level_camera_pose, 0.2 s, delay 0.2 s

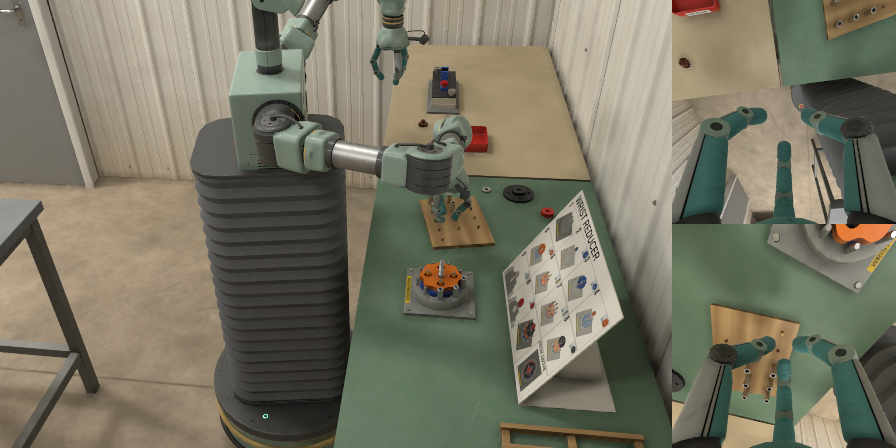R 255 990 1395, 0 100 -1, -97 0 23, 24, tips 0 -20 146, 17 10 146, -17 10 147. L 136 769 1787, 0 100 0, 25 0 -97, 45, tips 0 31 147, 27 -15 147, -27 -15 147. Base. Camera 1965, -2 59 81, 100 4 0
R564748599500600499403500523024t500500500i500500500m500500500 L534692697500600500525500403045t500500500i500500500m500500500 B500500500

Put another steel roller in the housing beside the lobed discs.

R562749623500600500402500520023m500499500 Lm500501500
